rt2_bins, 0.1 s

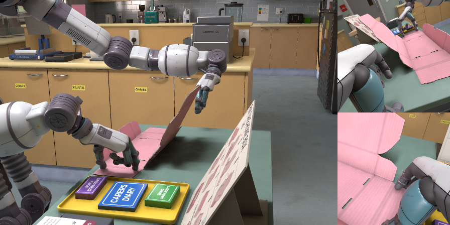R 513 -232 803, 1 42 -91, 100 -4 -1, 53, tips 21 8 154, 21 108 155, 8 54 93. L 726 233 852, -22 -22 -95, 3 97 -23, 38, tips 22 -18 144, 22 -98 145, 9 -54 93. Base. Camera 820 -1329 1269, -13 96 -26, 99 13 -2

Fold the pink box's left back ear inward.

0 128 128 128 128 128 128 173 129 128 128 128 128 128 128 128 128 128 129 128 127 127 128 175 128 128 128 128 128 128 128 128 128 128 128 128
